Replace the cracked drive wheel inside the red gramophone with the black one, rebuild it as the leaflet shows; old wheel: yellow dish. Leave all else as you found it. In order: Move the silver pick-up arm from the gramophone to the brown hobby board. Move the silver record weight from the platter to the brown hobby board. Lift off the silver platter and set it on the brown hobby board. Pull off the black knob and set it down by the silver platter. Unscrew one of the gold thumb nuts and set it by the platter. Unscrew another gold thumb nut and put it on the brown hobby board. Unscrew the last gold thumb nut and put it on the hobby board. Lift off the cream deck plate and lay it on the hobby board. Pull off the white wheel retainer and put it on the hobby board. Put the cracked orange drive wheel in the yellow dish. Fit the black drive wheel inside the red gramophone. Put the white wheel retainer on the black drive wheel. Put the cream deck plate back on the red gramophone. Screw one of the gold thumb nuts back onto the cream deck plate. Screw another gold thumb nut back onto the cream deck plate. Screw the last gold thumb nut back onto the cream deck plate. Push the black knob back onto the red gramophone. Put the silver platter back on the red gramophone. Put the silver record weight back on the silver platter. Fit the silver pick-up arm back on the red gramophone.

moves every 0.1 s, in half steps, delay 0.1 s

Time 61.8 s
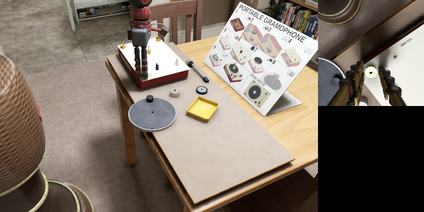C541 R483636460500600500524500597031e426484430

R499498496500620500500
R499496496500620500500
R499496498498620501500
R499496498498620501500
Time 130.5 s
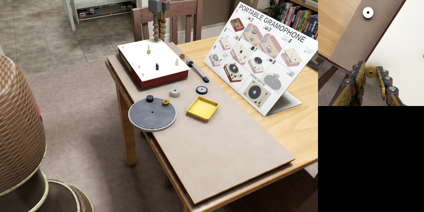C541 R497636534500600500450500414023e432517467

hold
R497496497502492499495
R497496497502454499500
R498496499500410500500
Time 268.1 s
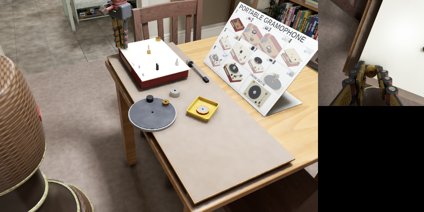C541 R458636515500600500568500427023e412491459

R500496494500620500500
R498496494500620500500
R498496494500620500500
R498496494500620500500
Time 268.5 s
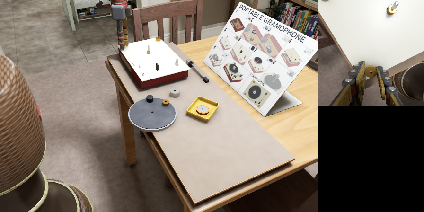C541 R458636515500600500476500403023e412491459

R498496494500620500500
R498496494500620500500
R499496496500622500500
R497496497500622500500
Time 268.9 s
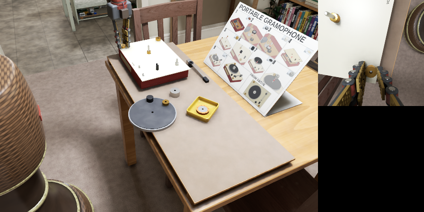C541 R458636515500600501410501457023e412491459

R497496497501620502500
R497496497501612502510
R497496497498572501508
R497496497498526501500
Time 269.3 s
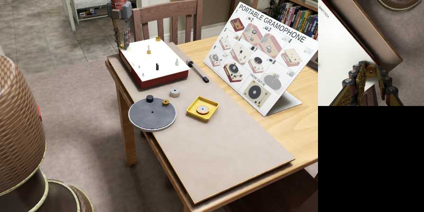C541 R458636515500600501405500531023e412491459

hold
hold
hold
hold
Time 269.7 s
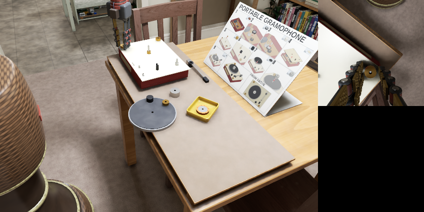C541 R457636515500600500409500542031e411491459

hold
R499496498502456499500
R499496496502410499500
R499496496500390500500
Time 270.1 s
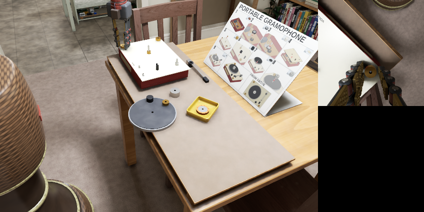C541 R457636515500600501402500521031e412491459

R499496496500390500500
R499498498500390500500
R499498496500390500500
R499496496500390500500
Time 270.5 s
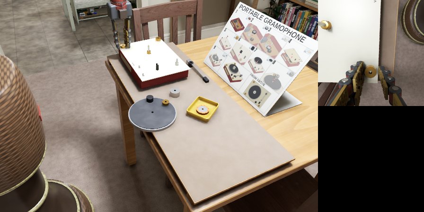C541 R457636515500600500423500436031e412491459

R501494496502390499500
R501496498502388499500
R501496498500388500500
R499496498500390500500
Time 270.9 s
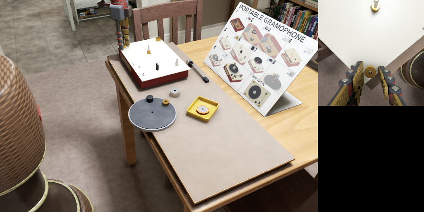C541 R458636515500600500495500400031e412491459

R499496498500390500500
R499496498500390500500
R499496498502390499500
R499496498502390499500
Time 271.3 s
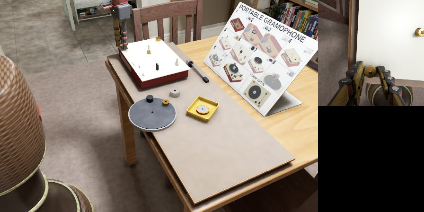C541 R458636515500600500569500427031e412491459

R499496498500390500500
R499496498500390500500
R499498498502396499488
R499498498502434499500
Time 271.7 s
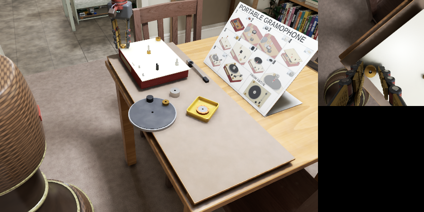C541 R458636515500600500599501490031e412491459

R499496498499476498500
hold
hold
hold
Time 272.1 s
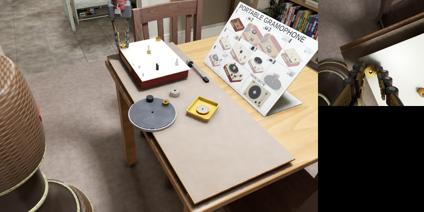C541 R458636515500600500600500509023e412491459

hold
R499494498502500499495
hold
hold
R499494498500500500500
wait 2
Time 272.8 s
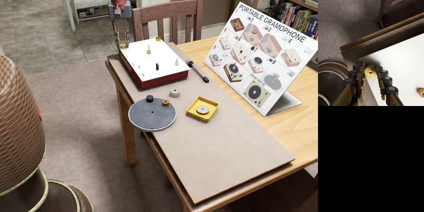C541 R458636515500600500600500509023e412491459

hold
R499494498500542500500
R499494498500584500500
R499494496500600500500
R499494496500602500500
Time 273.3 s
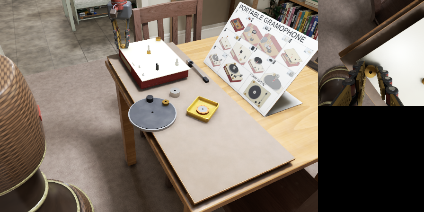C541 R458636515500600500598500480023e412491459

R499494496500602500500
R501496496500598500500
R501494496500582500500
R501494496500564500500
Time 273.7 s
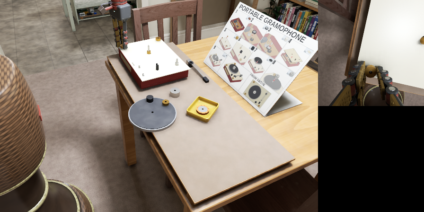C541 R458636515500600500552500415023e412491459

R499494496500556500500
R499494496499554498500
R499494496499552498500
R499494496500552500500
